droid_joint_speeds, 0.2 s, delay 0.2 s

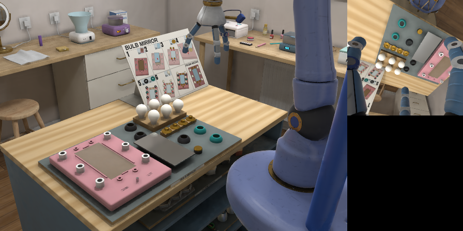R joints 23 10 11 91 -2 81 -97, 436 -95 346, 0 0 -100, 8 100 0, 142, tips 0 -82 147, 71 41 147, -71 41 147. Torso joints 572. Base. Camera -253 803 696, 61 -65 -46, -72 -69 1

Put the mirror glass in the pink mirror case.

[0.01, 0.01, 0.00, -0.01, 0.00, 0.00, -0.02, 0.00, 0.000, 0.000, 0.000, 0.000, 0.000, 0.000, 0.000, 0.000, 0.000, 0.000, 0.094, 0.080, -0.01]
